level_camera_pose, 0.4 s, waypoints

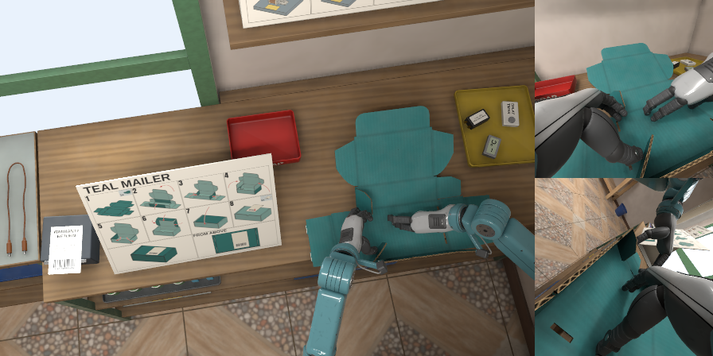R 365 1380 334, -8 94 34, -99 -5 -9, 96, tips 15 -12 123, 21 96 127, 4 107 126. L 246 1353 293, 56 82 9, 17 0 -99, 62, tips 14 -9 124, 21 -85 125, 4 -86 125. Base. Camera 2196, 0 95 31, 100 0 0
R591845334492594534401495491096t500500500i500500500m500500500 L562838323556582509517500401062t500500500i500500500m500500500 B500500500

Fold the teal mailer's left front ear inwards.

R592848333494594533400497491083t505503501i502499500 L568839322556582510517500401062t502500501
